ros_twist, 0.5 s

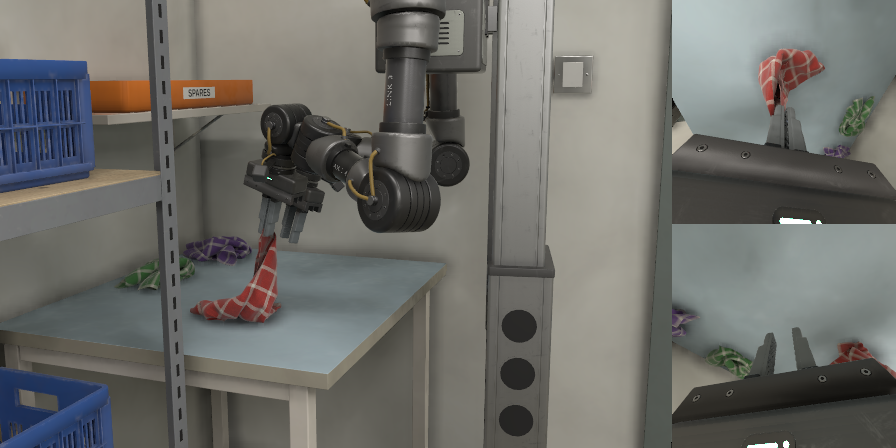R 382 -166 895, 27 3 -96, -76 62 -19, 24. L 354 96 962, 26 -15 -95, 90 -32 29, 2. Base. Camera -79 1489 1236, 21 -96 -18, -98 -21 -1

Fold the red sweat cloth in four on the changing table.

right_twist: {linear: {x: 0.000, y: 0.000, z: 0.000}, angular: {x: 0.00, y: 0.00, z: 0.00}}
right_gripper: {position: 0.024}
left_twist: {linear: {x: -0.104, y: 0.026, z: -0.109}, angular: {x: 0.06, y: 0.19, z: 0.05}}
left_gripper: {position: 0.003}
cmd_vel: {linear: {x: 0.000, y: 0.000}, angular: {z: 0.000}}
